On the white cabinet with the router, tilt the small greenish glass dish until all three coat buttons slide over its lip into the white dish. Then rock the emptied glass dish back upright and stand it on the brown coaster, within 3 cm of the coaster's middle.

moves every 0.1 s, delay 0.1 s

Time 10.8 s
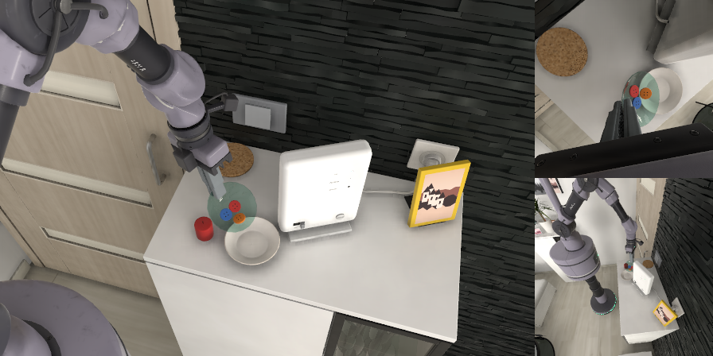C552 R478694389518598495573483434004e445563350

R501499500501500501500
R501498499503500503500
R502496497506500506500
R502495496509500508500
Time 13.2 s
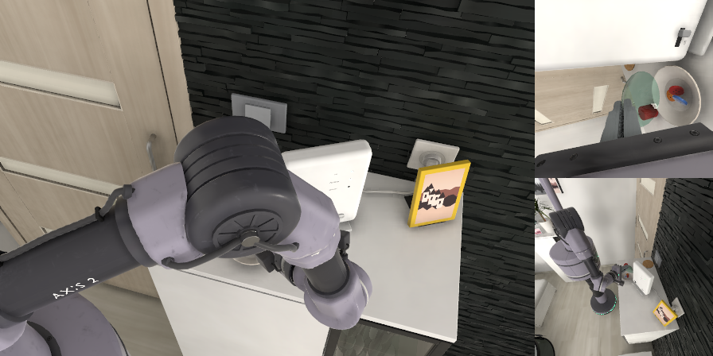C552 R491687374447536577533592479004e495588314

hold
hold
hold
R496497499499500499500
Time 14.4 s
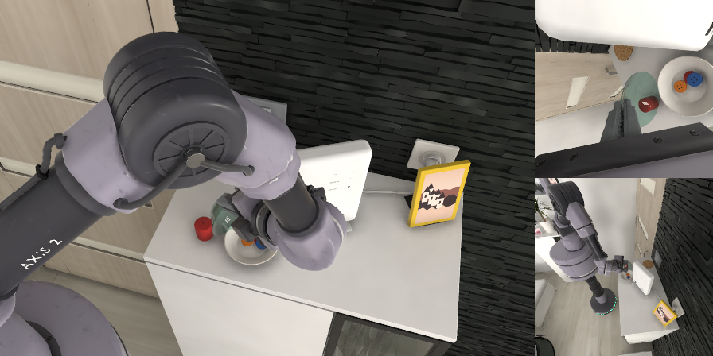C552 R482684378450563560555576465004e483572320

R489501515489493487500
R490502516489493486500
R491503516490493486500
R491504516490493486500
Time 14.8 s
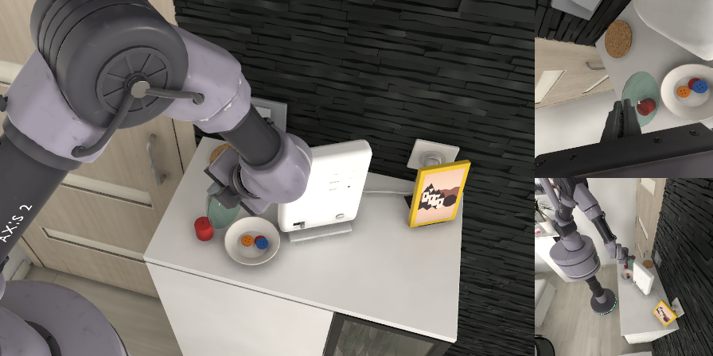C552 R477684384460581542573556461004e470563329

R491504517490493486500
R492505518491493485500
R493506518491493485500
R494506518491494485500
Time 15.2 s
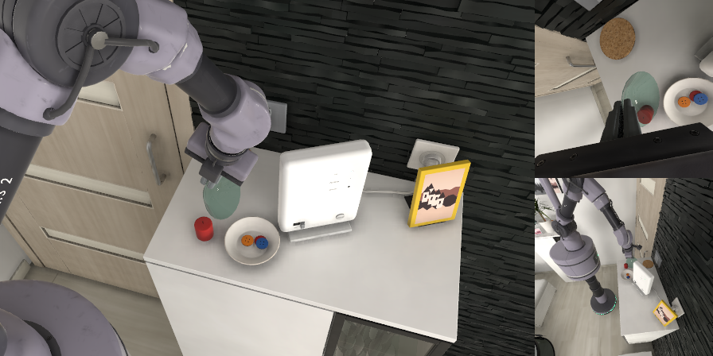C552 R473687392475593526587533463004e459560337

R494507518492493484500
R494508518493493484500
R495509518493493484500
R497509518493493484500
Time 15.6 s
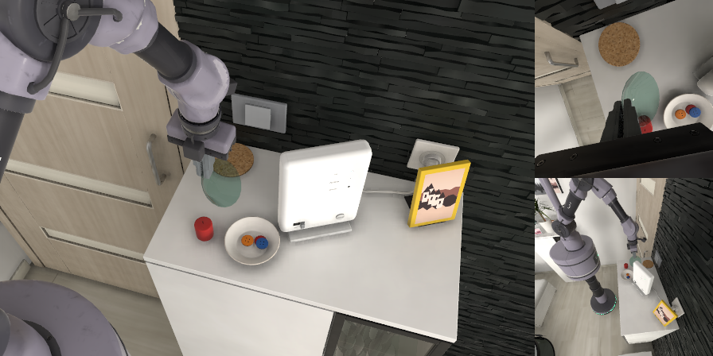C552 R471690400496599512595507470004e449561346

R497509517493493483500
R498509516494493483500
R499510516494493483500
R500510515495493482500
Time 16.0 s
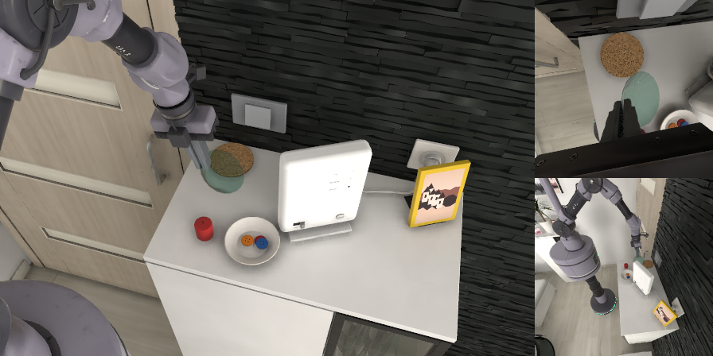C552 R470694408520598504596481481004e440566355

R501510514495493482500
R501510513496493482500
R502510513496493482500
R503511514497493482500
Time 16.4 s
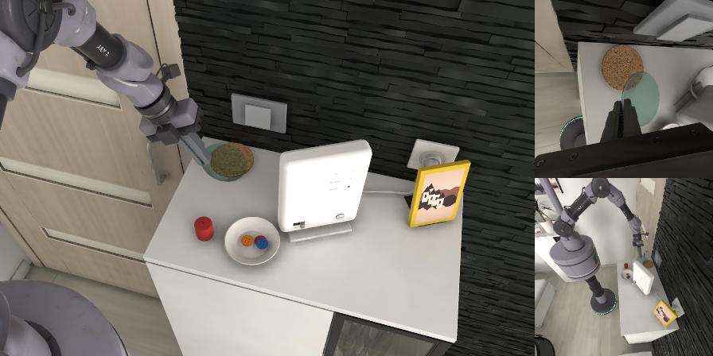C552 R470699414544590501589456493004e432574363

R504512516497493483500
R505513518498494487500
R505514519499496492500
R504513514500497496500
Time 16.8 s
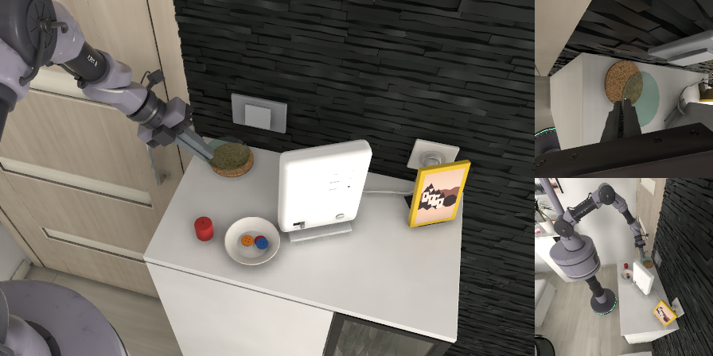C552 R471705424562578503578438504004e424589372

R503510506
R502506500
hold
R501501499
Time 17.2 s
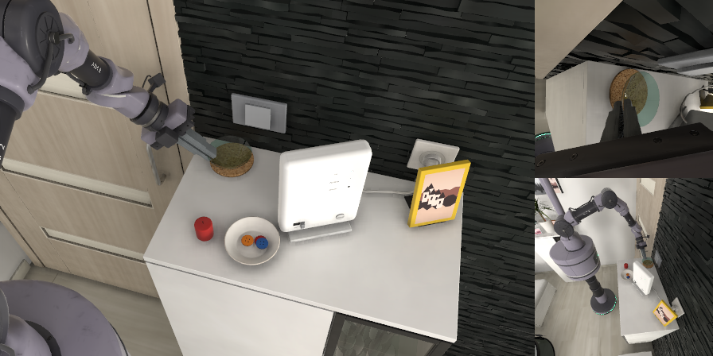C552 R472708425563577504577437505004e424592373

hold
hold
R500499500500500499500
hold
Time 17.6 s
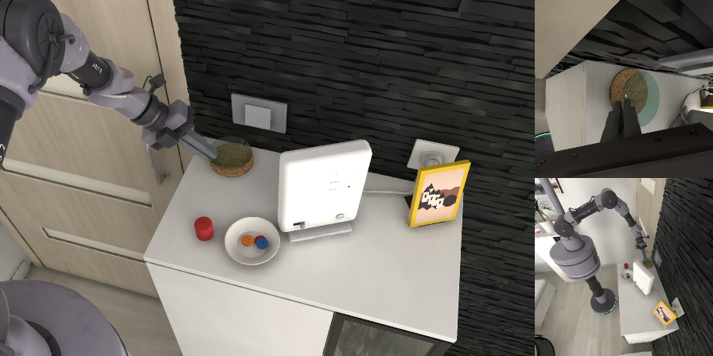C552 R472708425564577504577436505004e424592373

R500500500
R500500500500500500520
hold
hold
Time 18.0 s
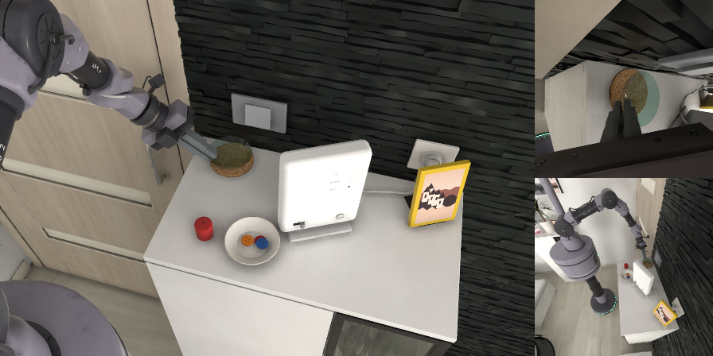C552 R472708425564577504577436505006e424592373

hold
hold
R499499500
R497496500
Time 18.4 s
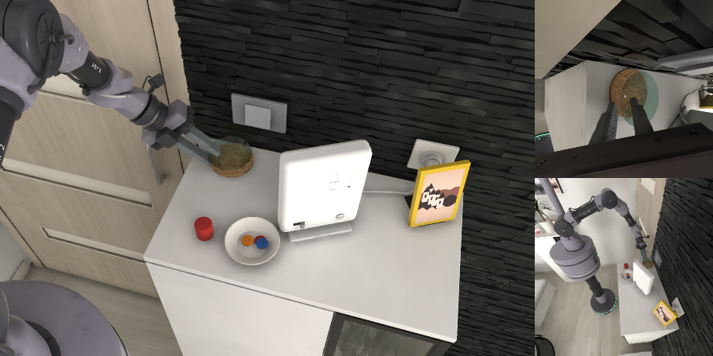C552 R472708425564577504577436505024e424592373

R491488499
R486480499
R482471498
R482464498499501500536
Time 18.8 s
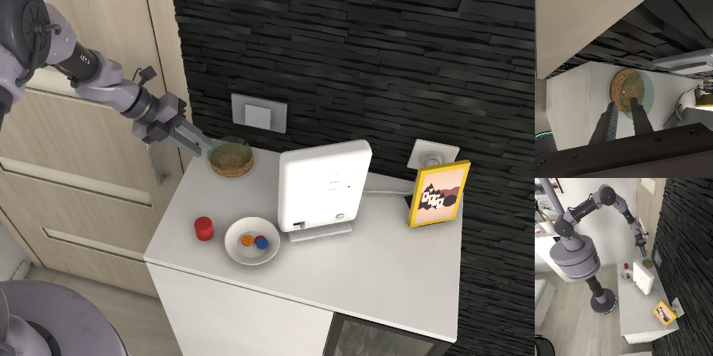C552 R467701425564577504577436505024e422588372

R486462499
R489464499
R494472499
R497482500500500500500
